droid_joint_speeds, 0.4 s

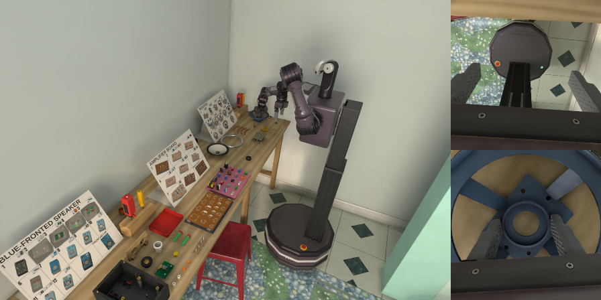R joints 85 40 -125 43 -52 12 -30, 619 -500 817, 17 -17 -97, -73 -68 0, 61. L joints 156 10 -114 122 -41 49 -150, 308 -20 1130, 0 0 -100, 0 -100 0, 110. Torso joints 745. Base. Camera -138 1579 1964, 38 -73 -57, -88 -48 3

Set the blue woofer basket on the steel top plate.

[0.28, 0.22, 0.07, 0.54, -0.20, -0.25, 0.11, 0.56, 0.00, 0.01, 0.00, 0.01, 0.00, 0.00, 0.00, 0.00, 0.000, 0.000, 0.000, 0.000]
